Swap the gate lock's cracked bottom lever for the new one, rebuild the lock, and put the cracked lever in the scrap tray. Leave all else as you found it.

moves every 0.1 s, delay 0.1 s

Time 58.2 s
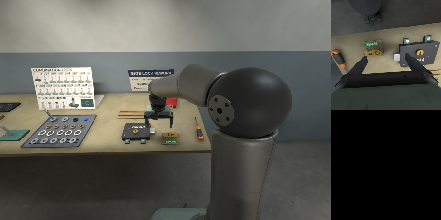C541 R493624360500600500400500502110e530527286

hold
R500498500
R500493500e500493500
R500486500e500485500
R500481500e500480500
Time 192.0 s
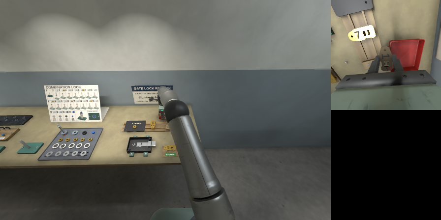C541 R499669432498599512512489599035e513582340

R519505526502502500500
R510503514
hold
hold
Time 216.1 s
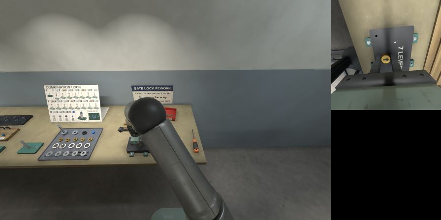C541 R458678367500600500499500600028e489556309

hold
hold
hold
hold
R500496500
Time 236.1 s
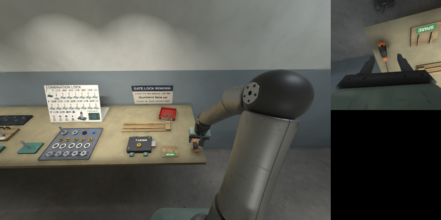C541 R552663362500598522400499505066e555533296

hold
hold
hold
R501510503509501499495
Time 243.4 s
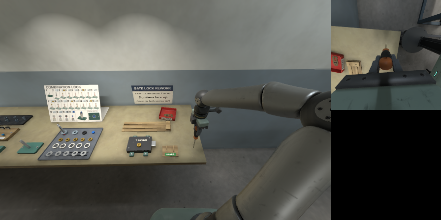C541 R542636363504600500515500401031e577538291

R446495515500509501500
R445498516500509501500
R444498515500509501500
R444498515500509501500
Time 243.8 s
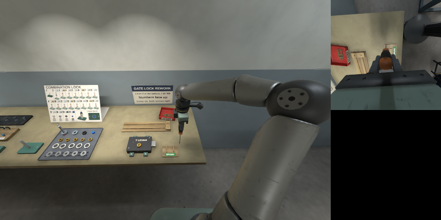C541 R521634369503600500503499400031e570540301

R445499515501509502500e473512529
R444498515501509502500e472514528
R444498515501509501500e468515527
R445498515500509501500e465515526
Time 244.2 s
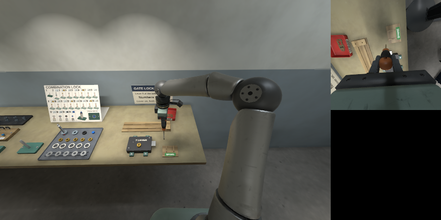C541 R496633376501600500488500401031e558545314

R449498514500509501500e466515522
R458498511501507501500e471514517
R471499507501505501500
R488499504
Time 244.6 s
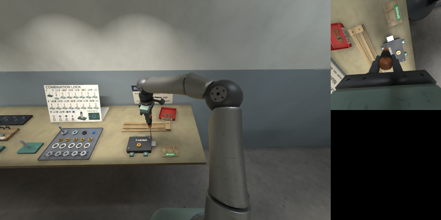C541 R474633382500600500476500403031e541552325

R498500501
hold
hold
R499504500500500498500
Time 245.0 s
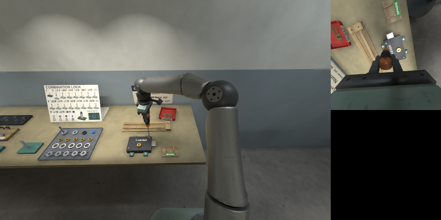C541 R474633382500600500475500403031e541552325

R498509499500500497500
R497510499
R500508499
R500508500
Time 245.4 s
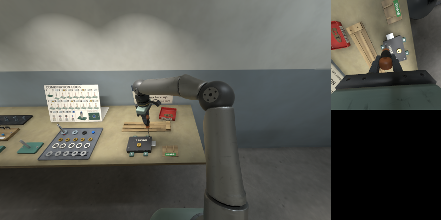C541 R473636381502600500475500403031e539554326

R500507501500504500500
R500504501500525500500
R501505501500547500500
R500505501500556500500e489493494
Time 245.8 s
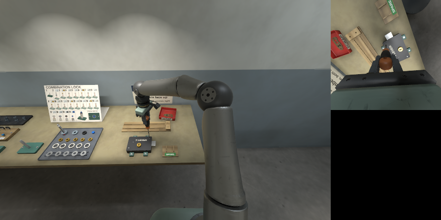C541 R473638382502600499451500413031e538553326

R501505500500558500500e490494494
R501505500500559500500e489493493
R501505500500559500500e488493492
R501505500500559500500e488493491
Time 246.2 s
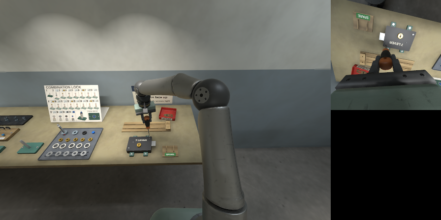C541 R473638382501600498402501481031e533550323

R501505500500559500500e489494491
R500505499500559500500e489493491
R500505499500559500500e488493491
R500505499500559500500e488494490
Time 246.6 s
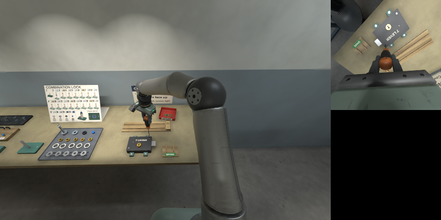C541 R474638382499600498424501565031e528547318

R500505499500559500500e488495490
R500505499500559500500e488495490
R500505499500559500500e487495490
R500505499501559500500e487495490
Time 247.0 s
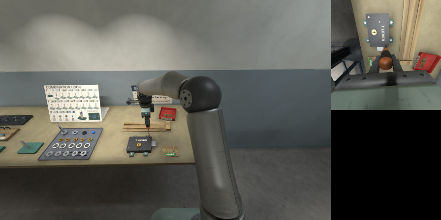C541 R474638382498600499503501600031e523544314

R499505499501555500500
R499505500500535500500
hold
R500504500
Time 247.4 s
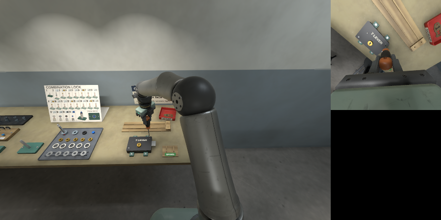C541 R474638381499600501561500579031e517542310

hold
hold
R500498500500498500500
R501493500500493500500
R501493500500482500500
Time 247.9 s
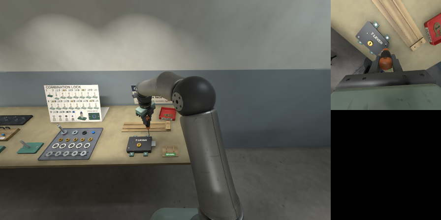C541 R474637381499600501559500581031e518542310

R500497500500471501500
R500501501500458501500
R501501501500447500500
R500500501500443500500e514506512
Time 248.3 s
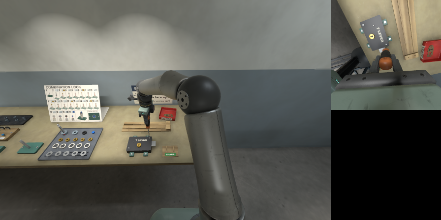C541 R474636381498600500499500600031e522543312

R499500501500442500500
R500500502500441500500
R499500501499441500500
R499501500499442500500
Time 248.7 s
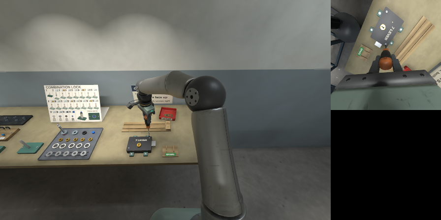C541 R474636382499600498429500570031e526545316

R499500500500442500500e512508511
R499500500500441500500
R499500500499441500500
R498500499499442500500
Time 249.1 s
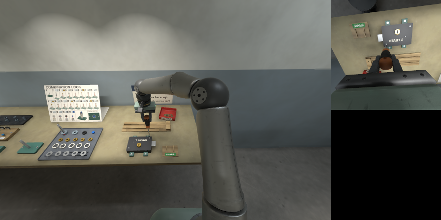C541 R474636382501600498401501488031e531548320

R499500499500442500500e512508509
R500500499500442500500
R500500499500441500500
R499500499499441500500
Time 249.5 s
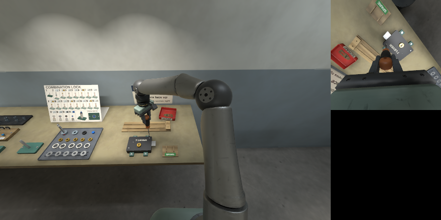C541 R473636382503600499457501410031e537552325

R500500499499442500500e514511510
R500500499500442500500
R500500499500441501500
R500500499500441501500e515512509
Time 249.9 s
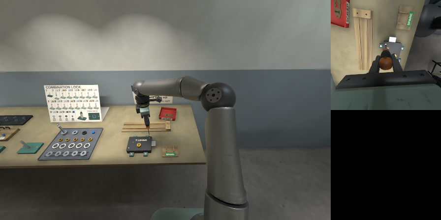C541 R473636381502600501543500410031e543557329

R501500499500442500500
R502500499500442500500
R501500499500442500500e514516511
R501500500500441500500
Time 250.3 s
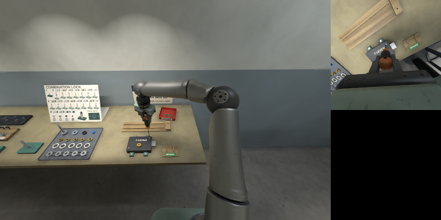C541 R474636381501600502594500466031e548561331

R501500501499441500500
R501500500499442500500e510519510
R501501500500444500500
R501506501500457500500
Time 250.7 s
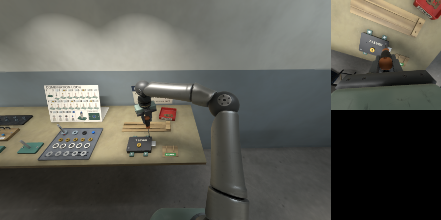C541 R474636381499600502579500561031e554571337

R500509500500477500500
R499507500500512500500e500501500
R499505499500543500500e495490495
R499505500500557500500e491485493
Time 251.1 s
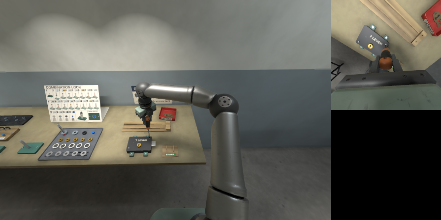C541 R474638381499600502585500552031e554570337

R499505500500560500500e490484492
R499505500500560500500e488484492
R498505500500560500500e487485491
R499505500500561499500e486486491
